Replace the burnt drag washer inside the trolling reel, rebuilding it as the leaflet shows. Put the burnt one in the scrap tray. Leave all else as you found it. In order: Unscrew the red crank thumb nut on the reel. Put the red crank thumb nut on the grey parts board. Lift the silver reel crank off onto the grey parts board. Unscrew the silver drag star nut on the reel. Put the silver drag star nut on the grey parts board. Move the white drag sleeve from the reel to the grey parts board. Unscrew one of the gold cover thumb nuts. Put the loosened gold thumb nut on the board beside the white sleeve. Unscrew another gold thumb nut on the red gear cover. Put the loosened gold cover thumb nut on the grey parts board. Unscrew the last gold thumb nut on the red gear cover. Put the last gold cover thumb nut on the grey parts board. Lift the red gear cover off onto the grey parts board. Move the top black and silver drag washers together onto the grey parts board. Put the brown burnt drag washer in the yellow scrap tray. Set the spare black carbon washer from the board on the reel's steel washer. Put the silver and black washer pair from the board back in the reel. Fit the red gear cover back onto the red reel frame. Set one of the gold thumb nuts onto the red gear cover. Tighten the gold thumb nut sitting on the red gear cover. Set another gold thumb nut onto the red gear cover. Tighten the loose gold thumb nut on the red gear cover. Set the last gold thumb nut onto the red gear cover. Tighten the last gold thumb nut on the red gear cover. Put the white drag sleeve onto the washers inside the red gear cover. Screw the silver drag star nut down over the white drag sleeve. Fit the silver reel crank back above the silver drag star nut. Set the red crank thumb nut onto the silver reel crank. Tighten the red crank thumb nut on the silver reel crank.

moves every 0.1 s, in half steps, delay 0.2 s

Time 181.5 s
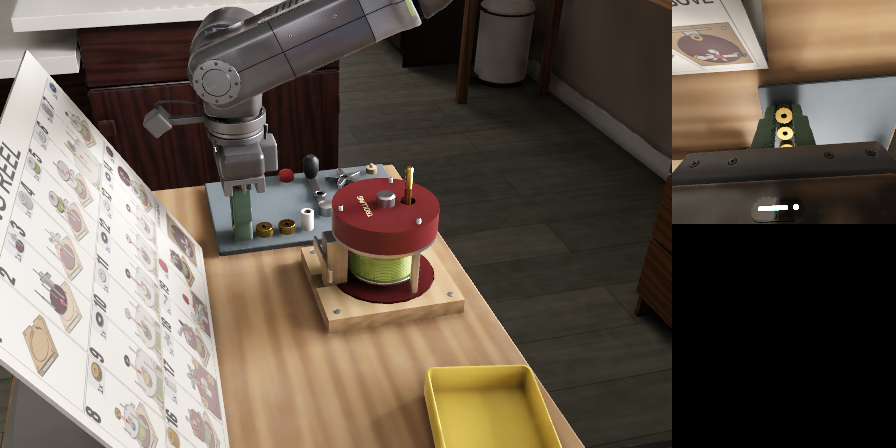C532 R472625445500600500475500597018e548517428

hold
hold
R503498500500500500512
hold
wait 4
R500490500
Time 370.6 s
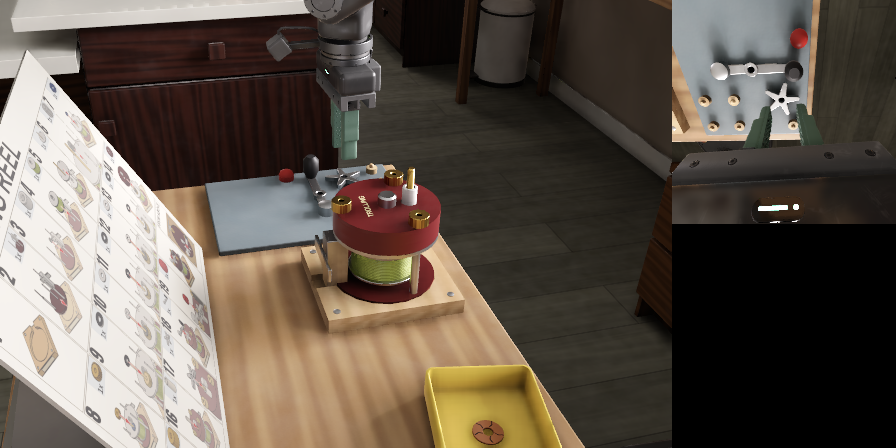C532 R503619483500600499470501595030e563498450

hold
hold
R501498499
hold
hold
R500500497
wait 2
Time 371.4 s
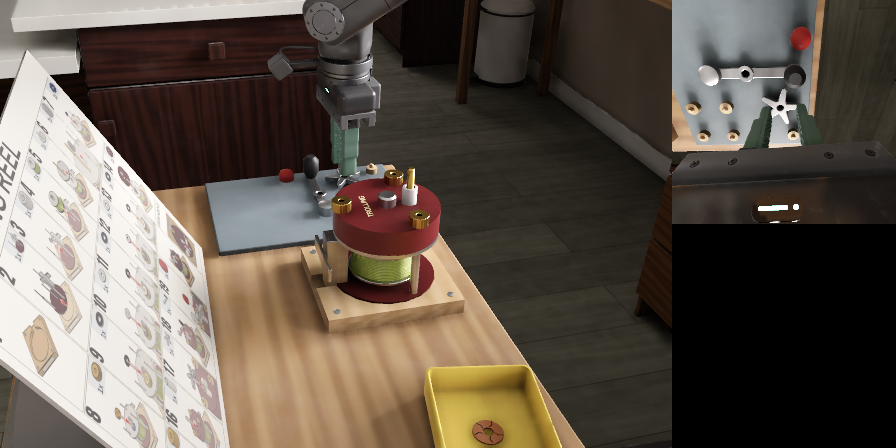C532 R503621483500600500469500595030e562499450

hold
R503498500500500500526
hold
hold
hold
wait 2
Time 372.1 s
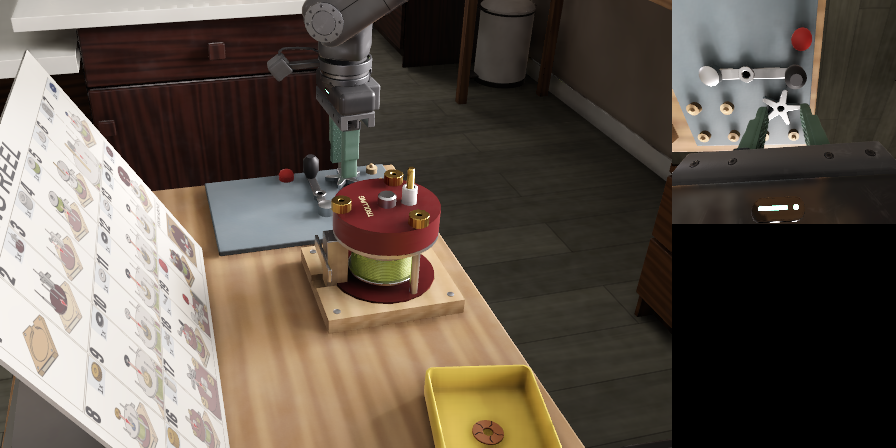C532 R503622482500600500469500595056e562499449

hold
R501506499
R501514499
R501518499
R501518499
hold
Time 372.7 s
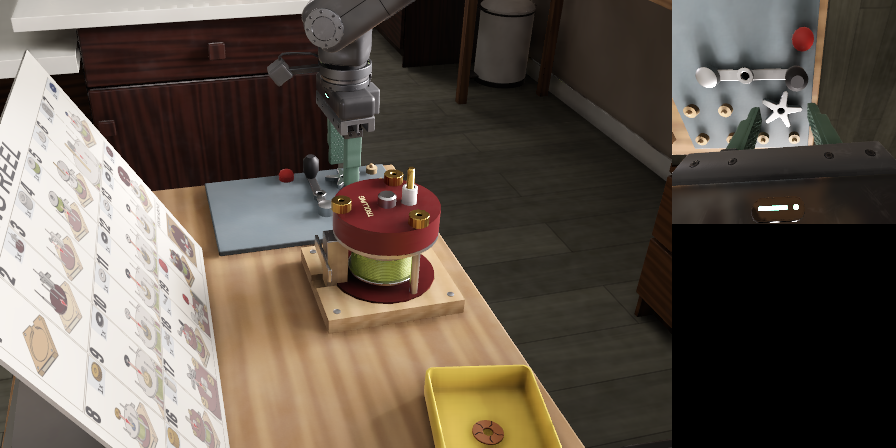C532 R503624482500600500469500595056e561501450

hold
hold
R501500501
R501500501500500500483
hold
R501498499
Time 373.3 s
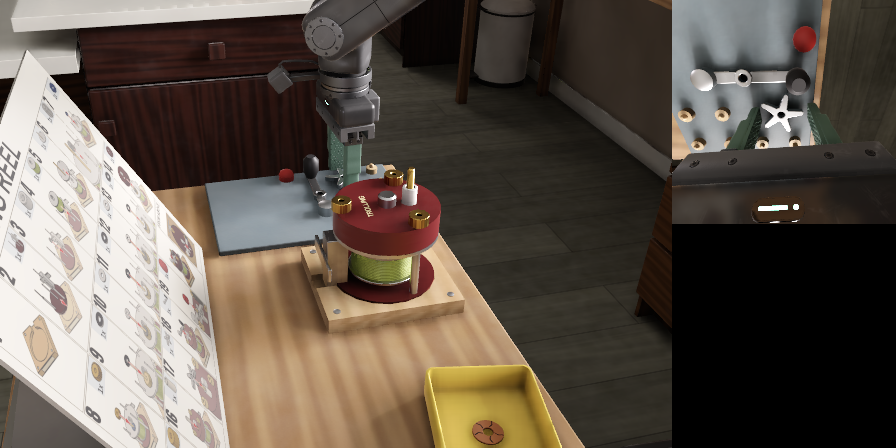C532 R503626482500600500469500595056e561502450

hold
hold
hold
R501496499500500500493
R501488499500500500504
R501474499500498500500
